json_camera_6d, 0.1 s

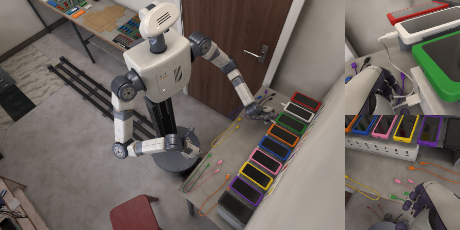R 112 155 1177, 13 -17 98, 72 69 2, 11, tips 17 29 107, 17 66 108, 6 43 74, -10 40 66, -22 39 60. L 639 32 1427, 44 68 58, -65 69 -32, 15, tips 17 -26 106, 17 -68 108, 6 -44 72, -10 -40 62, -21 -39 57. Base. Camera 2104, -10 -54 -84
{"right": {"position": [0.112, 0.155, 1.177], "rotation": [0.681, -0.702, -0.211, 0.721, 0.693, 0.021], "gripper": 0.011, "thumb": [0.017, 0.029, 0.107], "index": [0.017, 0.066, 0.108], "middle": [0.006, 0.043, 0.074], "ring": [-0.010, 0.040, 0.066], "little": [-0.022, 0.039, 0.060]}, "left": {"position": [0.639, 0.032, 1.427], "rotation": [0.624, 0.234, -0.746, -0.647, 0.690, -0.325], "gripper": 0.015, "thumb": [0.017, -0.026, 0.106], "index": [0.017, -0.068, 0.108], "middle": [0.006, -0.044, 0.072], "ring": [-0.010, -0.040, 0.062], "little": [-0.021, -0.039, 0.057]}, "base": [0.000, 0.000, 0.000]}

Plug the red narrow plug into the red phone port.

{"right": {"position": [0.112, 0.155, 1.177], "rotation": [0.681, -0.702, -0.211, 0.721, 0.693, 0.021], "gripper": 0.011, "thumb": [0.017, 0.029, 0.107], "index": [0.018, 0.066, 0.108], "middle": [0.006, 0.043, 0.075], "ring": [-0.010, 0.040, 0.066], "little": [-0.021, 0.039, 0.060]}, "left": {"position": [0.634, 0.028, 1.427], "rotation": [0.624, 0.235, -0.745, -0.647, 0.690, -0.325], "gripper": 0.015, "thumb": [0.017, -0.026, 0.106], "index": [0.017, -0.069, 0.108], "middle": [0.006, -0.044, 0.074], "ring": [-0.010, -0.040, 0.065], "little": [-0.021, -0.039, 0.058]}, "base": [0.000, 0.000, 0.000]}
